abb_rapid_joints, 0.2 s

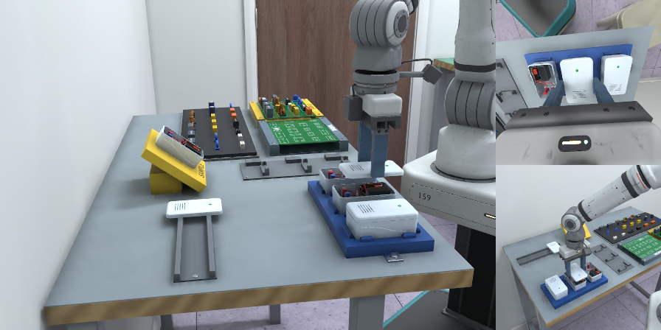R joints -2 9 119 0 52 -141, 474 15 917, 0 -1 -100, 59 80 -1, 55. Torso joints 377. Camera 1133 454 1200, -62 -70 -34, -74 67 -3
MoveAbsJ [-2.2,8.9,118.9,-0.4,52.4,-141.1], vmax, fine, tool0;
g_MoveTo 55.3;
Set_torso [377.5];

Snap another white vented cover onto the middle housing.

MoveAbsJ [-1.6,10.4,119.0,-0.4,50.7,-141.6], vmax, fine, tool0;
g_MoveTo 49.3;
